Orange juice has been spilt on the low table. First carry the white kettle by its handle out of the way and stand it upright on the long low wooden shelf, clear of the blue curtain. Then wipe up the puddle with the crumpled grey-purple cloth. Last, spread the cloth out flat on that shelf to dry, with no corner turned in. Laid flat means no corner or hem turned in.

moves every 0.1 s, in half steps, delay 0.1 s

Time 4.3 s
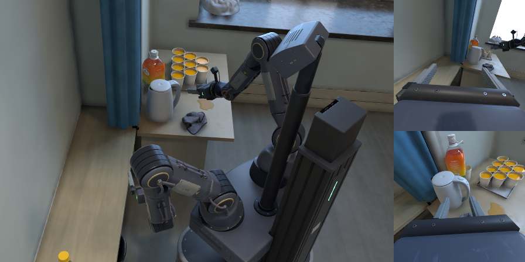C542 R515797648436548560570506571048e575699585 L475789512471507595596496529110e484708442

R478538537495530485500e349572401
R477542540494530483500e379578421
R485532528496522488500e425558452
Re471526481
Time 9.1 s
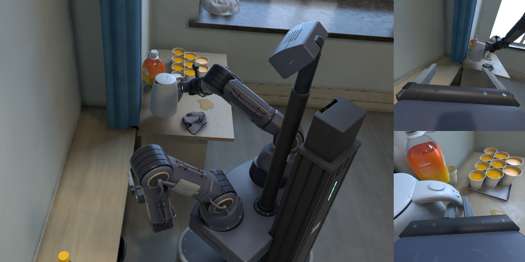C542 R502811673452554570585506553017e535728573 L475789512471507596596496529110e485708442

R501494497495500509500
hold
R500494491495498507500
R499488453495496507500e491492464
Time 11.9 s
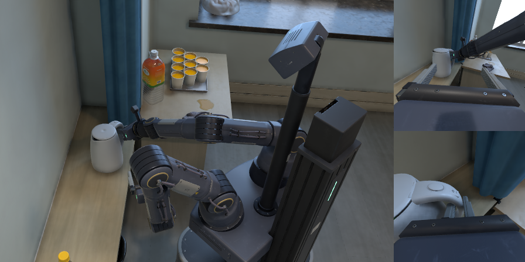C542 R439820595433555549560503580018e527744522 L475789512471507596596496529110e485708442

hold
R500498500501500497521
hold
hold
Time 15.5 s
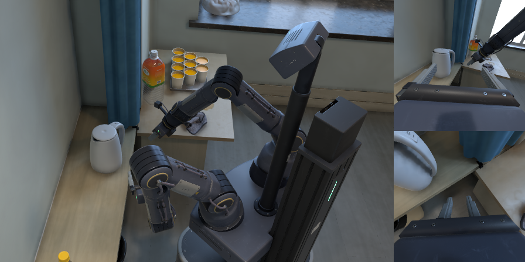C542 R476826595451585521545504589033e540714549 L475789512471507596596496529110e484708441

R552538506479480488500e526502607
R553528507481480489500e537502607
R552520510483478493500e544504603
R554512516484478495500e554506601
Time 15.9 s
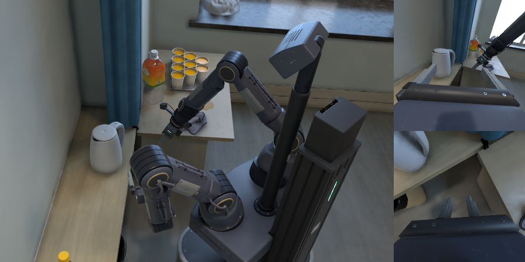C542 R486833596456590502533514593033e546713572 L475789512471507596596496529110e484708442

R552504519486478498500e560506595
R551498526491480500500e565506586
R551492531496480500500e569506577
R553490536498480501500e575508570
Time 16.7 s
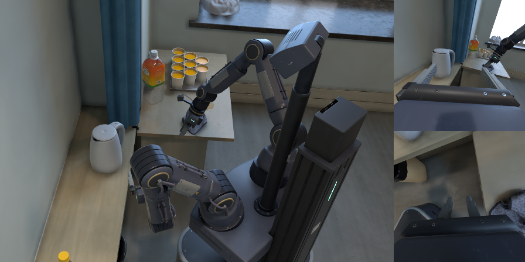C542 R507832610459590484507520598033e573715605 L475789512471507596596496529110e485708442

R552484552512488501500e570504530
R551486553513490500500e564502522
R548486552514492497500e559502516
R543486546513494498500e550502511
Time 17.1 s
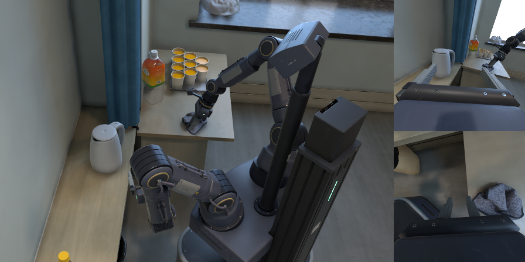C542 R517829621460591489499511599033e588716611 L475789512471507596596496529110e484708441

R538488541513494498500e544500507
R534490537511494499500e537500506
R528492529510496497500e529500504
R522492523508498498500e523500502
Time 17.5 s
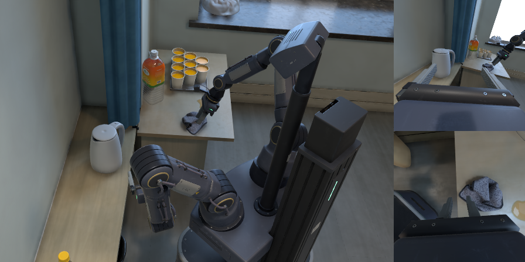C542 R525827629462592495495503600033e597716613 L475789512471507596596496529110e484708442

R516494514
R509496509
R502498504502500499500
hold
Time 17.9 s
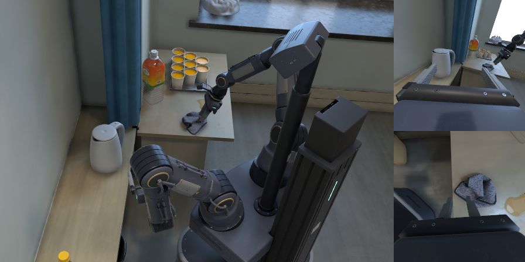C542 R528826632463593497494500600033e601716613 L475789512471507596596496529110e484708442

hold
hold
R488530499
R474562502
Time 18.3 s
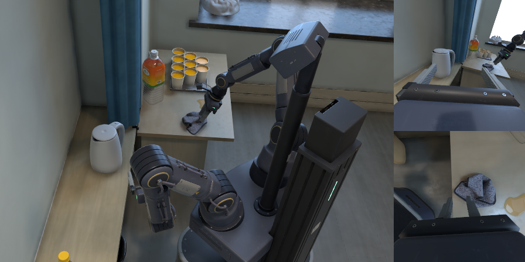C542 R527826632463593498494500600033e600716613 L475789512471507596596496529110e484708442

R467582501
R470574503
R479554502
R487536500
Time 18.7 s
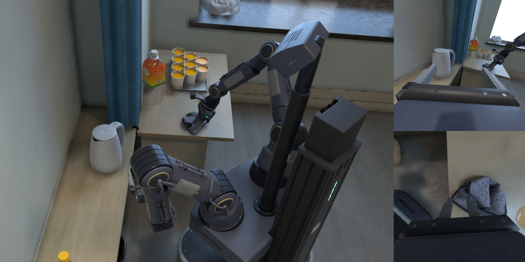C542 R521842632463593498494500600033e591725618 L475789512471507595596496529110e485708442

R493526499
R495524498
R496514500
R498504501500500500497
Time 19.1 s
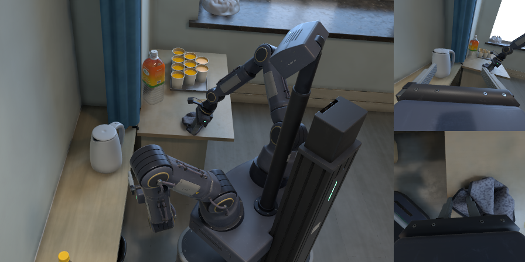C542 R519847632463593498494500600034e587730620 L475789512471507595596496529110e485708442

R500504500500500500490
R502504499500500500490
R502504499500500500490
hold
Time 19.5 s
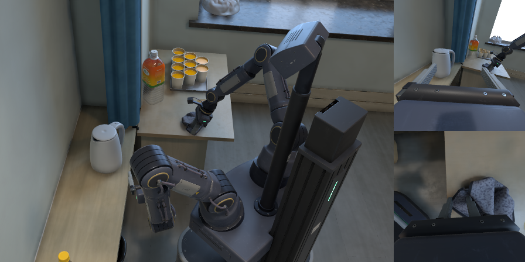C542 R519847632463593498494500600030e587730620 L475789512471507595596496529110e484708442

R502504499500500500494
hold
hold
hold
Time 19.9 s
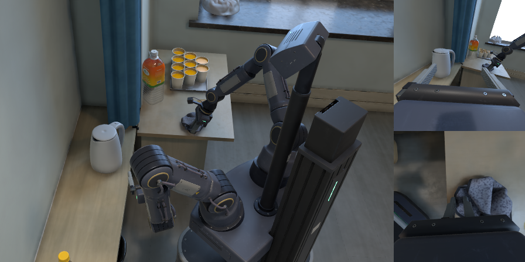C542 R519847632463593498494500600018e587730620 L475789512471507596596496529110e484708442

R502504499500500500491
hold
R502504499500500500497
hold
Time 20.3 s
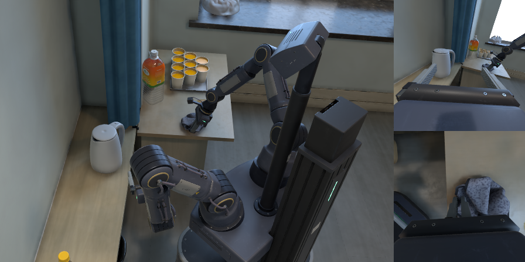C542 R519847632463593498494500600004e587730620 L475789512471507596596496529110e484708442

hold
hold
hold
R504504498500500500490
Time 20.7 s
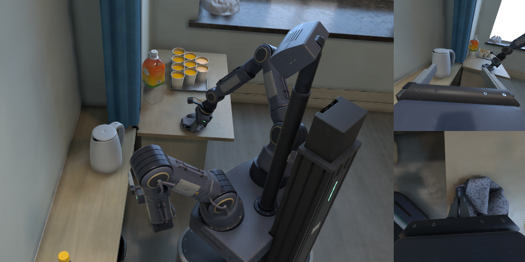C542 R519847632463593498494500600004e587730620 L475789512471507596596496529110e484708442

hold
hold
hold
hold
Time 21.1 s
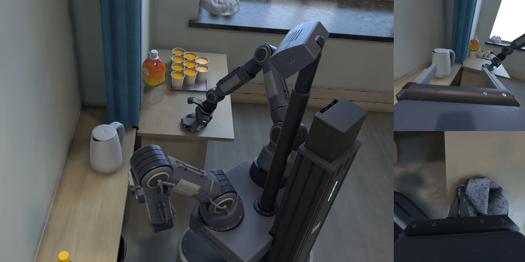C542 R519847632462593498494499600004e587730620 L475789512471507596596496529110e484708442

R505482506498506501500e513494500
R506458517499512503500e525476492
R508424530500518504500e535454481
R509402536500522504500e539440470
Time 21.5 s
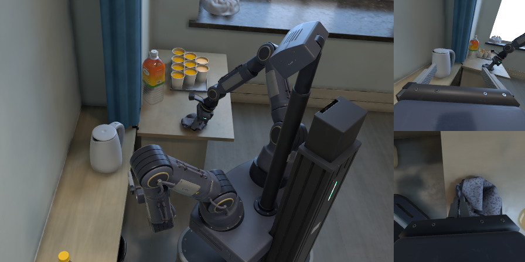C542 R520842635461592500499500600003e589728619 L475789512471507596596496529110e485708442

R513390545501524506500e543436465
R515394553501526506500e540446467
R517406563501526506500e536460473
R520418573501526506500e531472481
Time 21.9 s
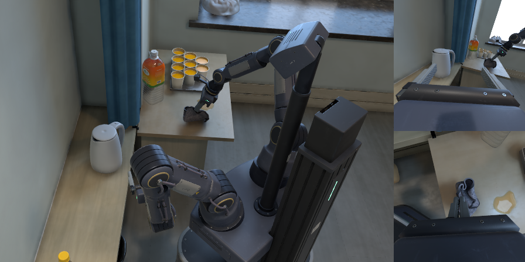C542 R522821644458591507516500599003e597716613 L475789512471507596596496529110e485708442

R523432582501526506500e524486490
R524446590503526505500e517498498
R524462595503524505500
R525470597503522505500
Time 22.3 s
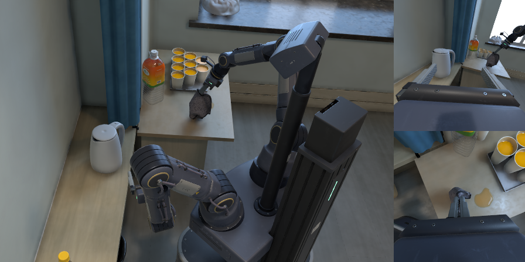C542 R527808661457589516534500594003e603713611 L475789512471507595596496529110e484708442

R529476599503522505500
R526480594502520504500
R523484578502518504500
R516486559502514504500
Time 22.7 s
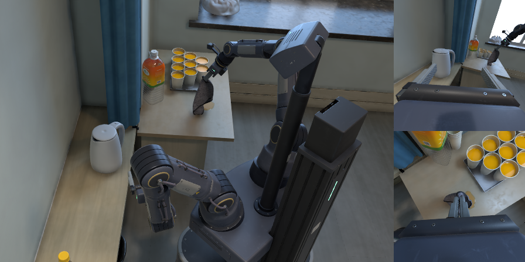C542 R532803681457587522547500588003e603717614 L475789512471507596596496529110e485708442

R509490531
hold
R502500499
hold
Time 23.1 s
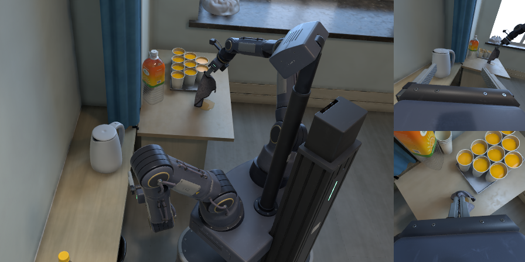C542 R533802687457587525551500586003e603719616 L475789512471507595596496529110e485708442

hold
hold
hold
R499498498500502500500
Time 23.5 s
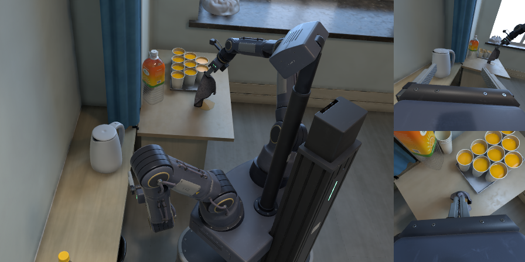C542 R533802687457587525550500586003e603719616 L475789512471507595596496529110e485708442

hold
hold
hold
hold
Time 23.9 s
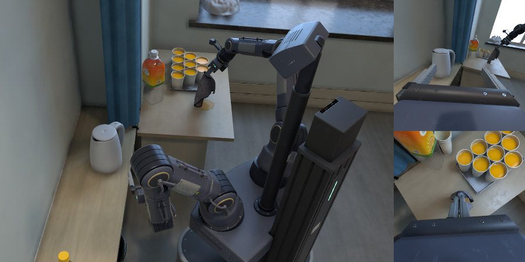C542 R533802687457587525551500586003e603719615 L475789512471507595596496529110e485708442

hold
hold
hold
hold
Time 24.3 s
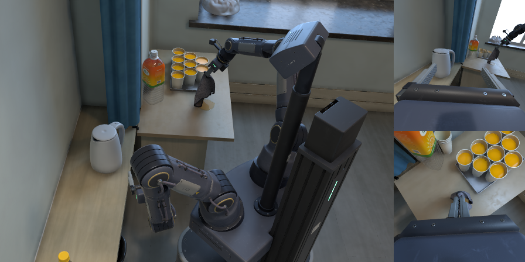C542 R533802687457587525551500586003e603719615 L475789512471507595596496529110e485708442

hold
hold
hold
hold
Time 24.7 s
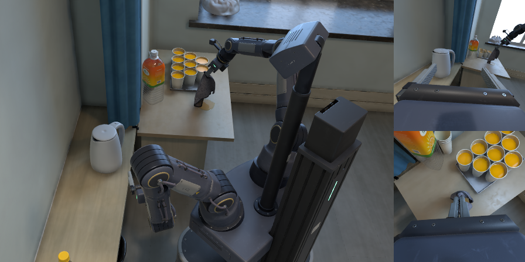C542 R533802687457587525551500586003e603719615 L475789512471507595596496529110e485708442

hold
hold
hold
hold
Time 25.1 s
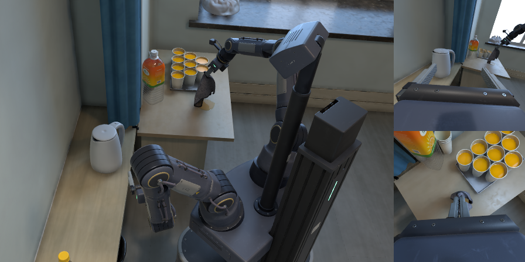C542 R533802687457587525551500586003e603719615 L475789512471507595596496529110e485708442

hold
hold
hold
hold
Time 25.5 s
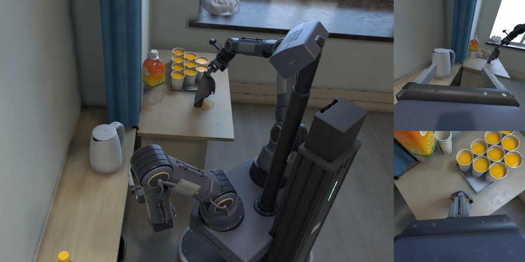C542 R533802687457587525551500586003e603719615 L475789512471507595596496529110e485708442

hold
R502544499
R504592498e498542528
R503622496e496560538
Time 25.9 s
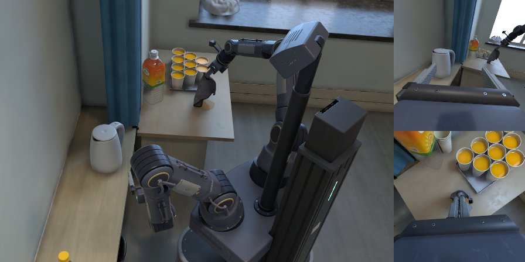C542 R533808687457587525551500586003e602720616 L475789512471507595596496529110e485708442

R504614498
R503614496
R505612497
R514596488
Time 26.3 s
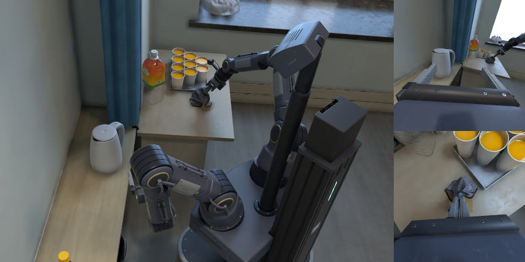C542 R534832686457587525551501586003e601733623 L475789512471507595596496529110e484708441

R526574485
R539542498
R544524521
R524504544
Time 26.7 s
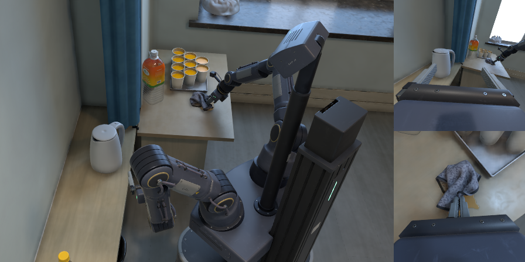C542 R540846686457587525551500586003e603742627 L475789512471507596596496529110e484708441

R496502555e493546512
R467502550
R444500532502500499500
R433500504
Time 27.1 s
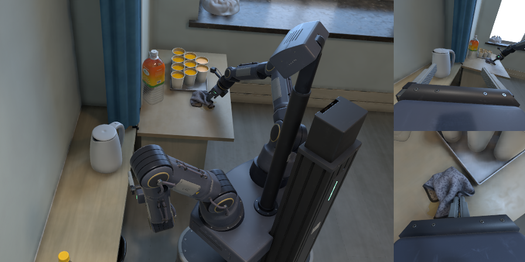C542 R537846695457587525551501586003e603749629 L475789512471507595596496529110e484708441

R433500482
R444500459
R461500443
R485498434
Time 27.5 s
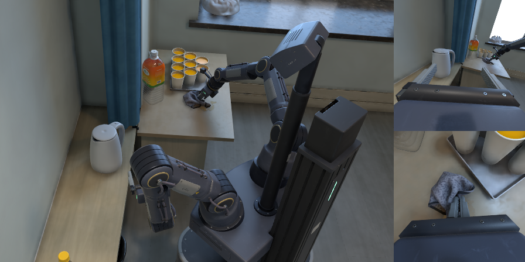C542 R526846691457587526551499586003e593750628 L475789512471507595596496529110e484708442

R507500432
R533500439
R549500456
R565500477
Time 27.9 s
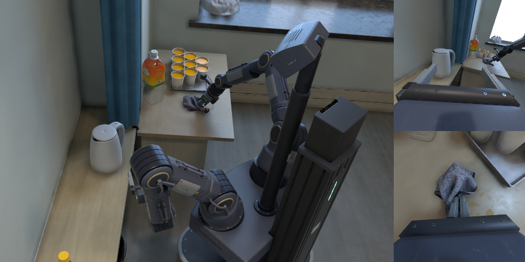C542 R528846679457586526551499586003e593741626 L475789512471507595596496529110e484708441

R566500499
R562500525e559514507
R549500545
R530500561
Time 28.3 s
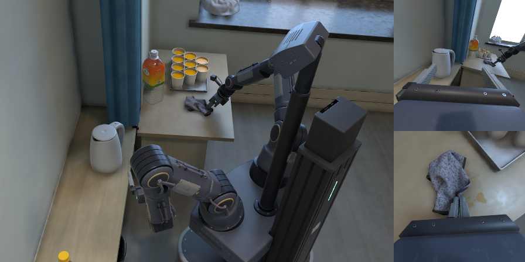C542 R540846680457587525551500586003e604739626 L475789512471507596596496529110e485708442

R506500566
R476500561
R458498550
R439498526
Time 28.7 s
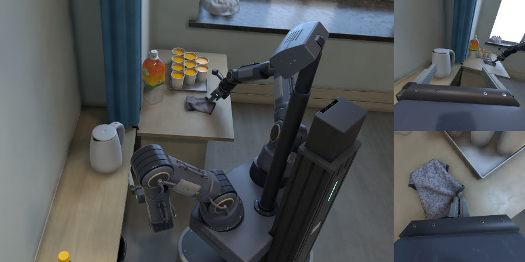C542 R540846692457587525551500586003e605747628 L475789512471507596596496529110e485708442

R436500500
R441500471
R460500451
R488500439
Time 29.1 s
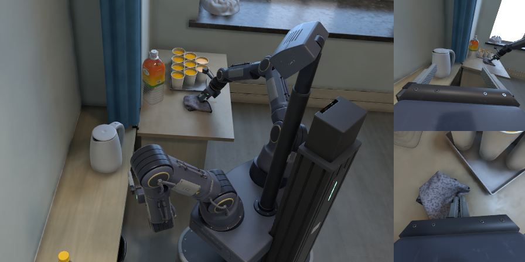C542 R529846691457587526551500586003e596749628 L475789512471507595596496529110e485708442

R515500439
R545500460
R558500487
R554500520e548512507
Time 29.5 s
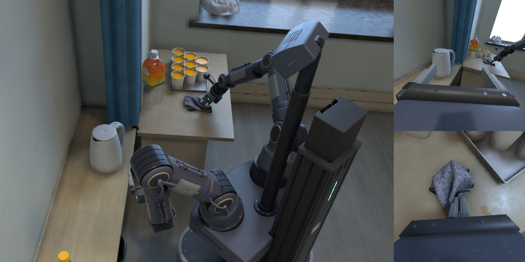C542 R533846681457586526551499586003e597741626 L475789512471507595596496529110e485708442

R535500543
R497500548
R468500536
R461500497
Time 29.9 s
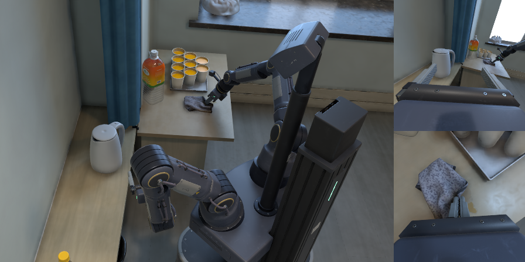C542 R536846688457587525551500586003e603745628 L475789512471507595596496529110e485708442

R475500468
R489498465
hold
hold
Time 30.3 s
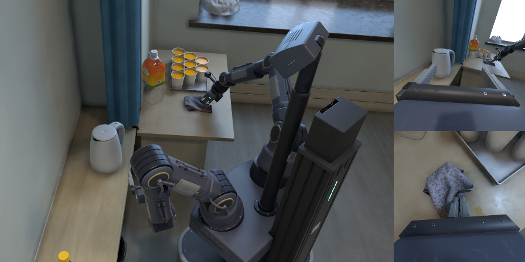C542 R532846684457587526551499586003e598744627 L475789512471507596596496529110e485708442

hold
R496480497500498500500
R492456497500494500500
R489426496499492498500
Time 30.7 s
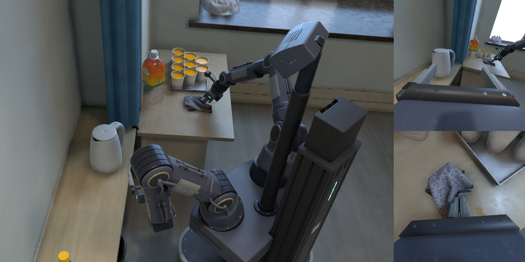C542 R532844684457587525550500587003e598743627 L475789512471507595596496529110e485708442

R487406495499490498500e512452483
R483396493499486498500
R483396493499484498500
R477396489498482496500
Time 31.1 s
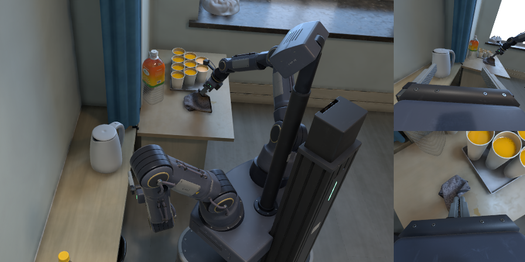C542 R529825683456587521542500591003e600734624 L475789512471507596596496529110e484708442

R471400483498482496500
R461408475498478496500
R453414468498474496500
R443424461498470496500
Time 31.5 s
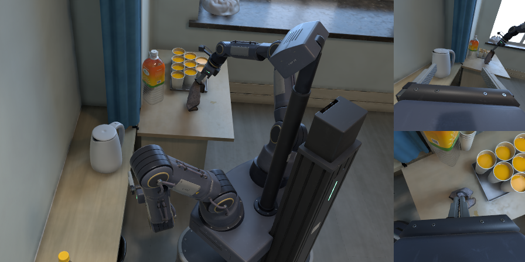C542 R522806679456589514529500596003e599725619 L475789512471507595596496529110e484708442

R438434455499468494500e468498494
R433442450499466494500
R432450449499466494500
R443462457498472496500
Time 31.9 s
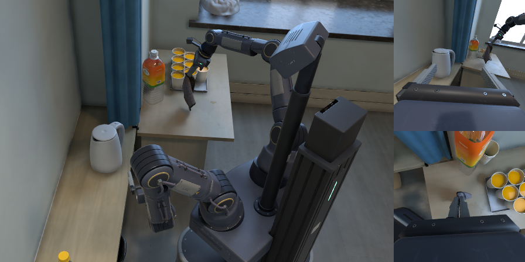C542 R509793670458591503507500600003e593724617 L475789512471507595596496529110e485708442

R457472468499480498500
R478484482499488498500
hold
hold
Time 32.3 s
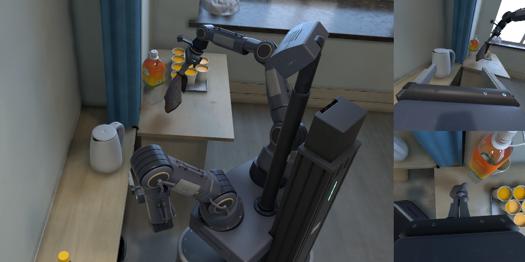C542 R501788664460591497494500600003e585724616 L475789512471507595596496529110e485708442

hold
hold
hold
hold
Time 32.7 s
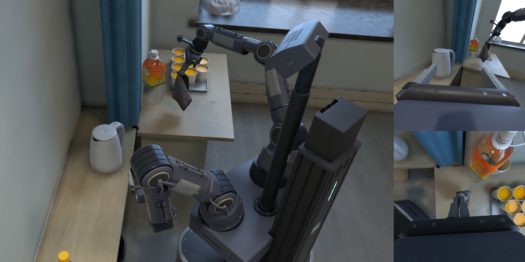C542 R501788664460591497494500600003e585725616 L475789512471507595596496529110e485708442

hold
hold
hold
hold
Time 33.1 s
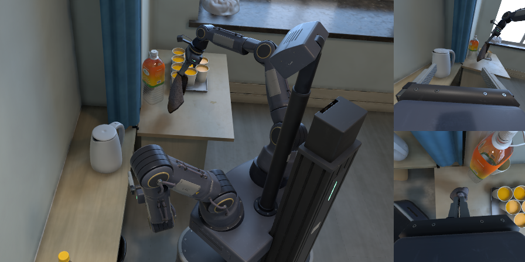C542 R501788664460591497494500600003e585725616 L475789512471507595596496529110e485708442

hold
hold
hold
hold
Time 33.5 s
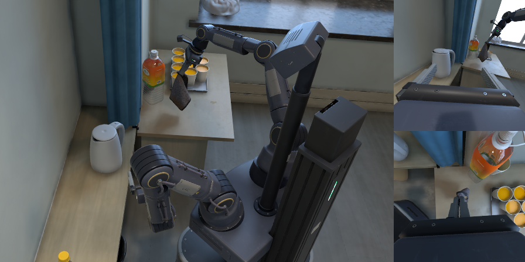C542 R501788664460591497494500600003e585725616 L475789512471507595596496529110e485708442

hold
hold
hold
hold
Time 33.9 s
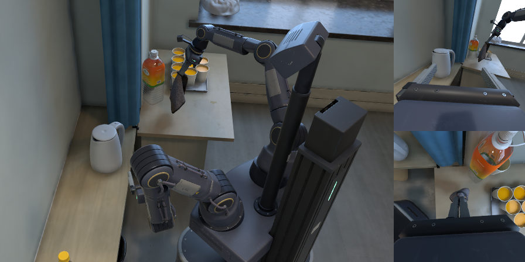C542 R501788664460591497494500600003e585725616 L475789512471507595596496529110e485708442

hold
hold
hold
hold
